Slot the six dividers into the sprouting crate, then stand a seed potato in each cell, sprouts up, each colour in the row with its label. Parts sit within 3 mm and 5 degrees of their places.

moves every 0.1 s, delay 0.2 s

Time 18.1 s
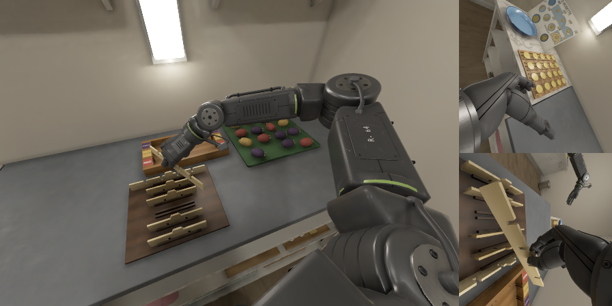C542 R459592349463581545426504433001t513532604i520545605m506546605r492535547l482535543e563537337 L324575230520525595587450495081t513510603i518411604m503410605r489410602l476412586e401579158 E467542

R495496530502546502500e481500504
R494496533503548503500e474505506
R494496534503549503500
R494498534504548502500
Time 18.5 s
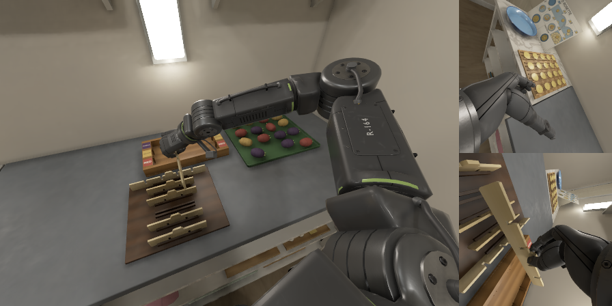C542 R459591359491581558402504479001t513532604i520545605m506546605r492535547l482535543e557534337 L324575230520525595587450495081t513510603i518411604m503410605r489410602l476412586e401579158 E467542

R494498534503548501500
R495500534503548501500e446497500
R495500534503548500500e441496496
R496501535503548500500e436491490
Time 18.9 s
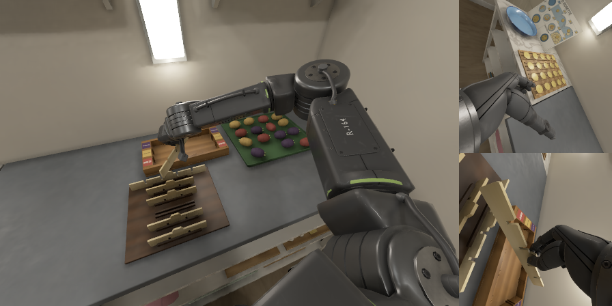C542 R458591371523580556406503534001t513532604i520545605m506546605r492535547l482535543e543535339 L324575230520525595587450495081t513510603i518411604m503410605r489410602l476412586e401579158 E467542

R496503534503547500500e431492484
R496504534503546500500e429497479
R497510530503541500500e436511480
R498518521503530500500e451523486
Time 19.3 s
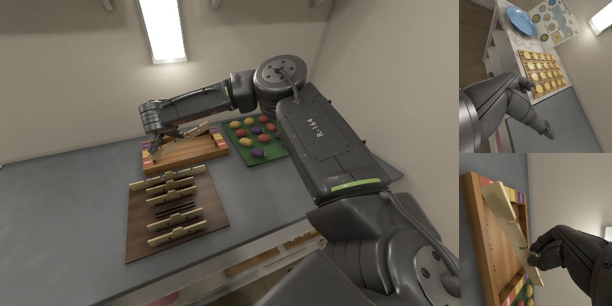C542 R457592382549579537438502579001t513532604i520545605m506546605r492535547l482535543e522532335 L324575230520525595587450495081t513510603i518411604m503410605r489410602l476412586e402579158 E467542

R499521512502518500500
R501516505502509500500
hold
hold
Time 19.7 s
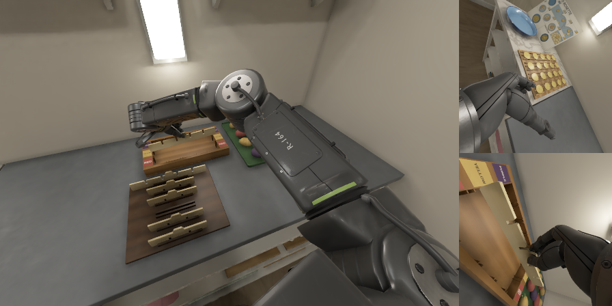C542 R457598388557579523463500593001t513532604i520545605m506546605r492535547l482535543e509539331 L324575230520526595587450495081t513510603i518411604m503410605r489410602l476412586e402579158 E467542

hold
hold
hold
hold
R501503499501499500500
